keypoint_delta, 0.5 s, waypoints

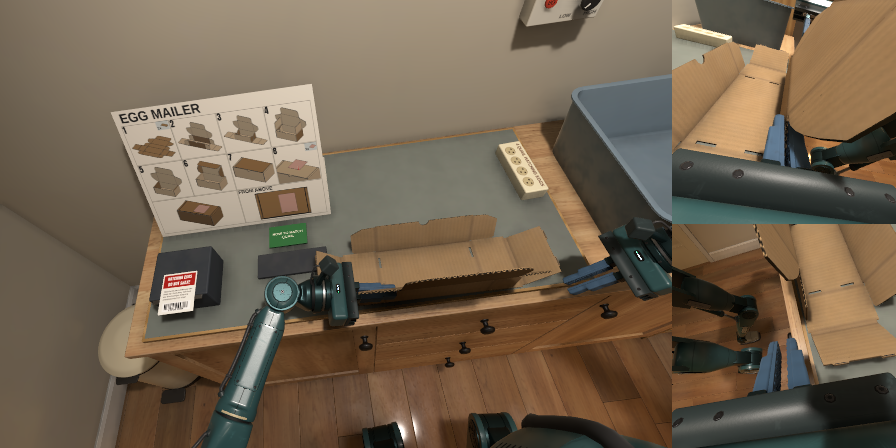R 379 614 234, -66 74 -9, -11 2 99, 9. L 51 647 242, 96 26 10, 10 -1 -99, 3. Base. Camera 718, -7 85 53, 100 8 0

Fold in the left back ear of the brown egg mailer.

R436555494500500497499499506 L500501500500500497499500506 B500500500
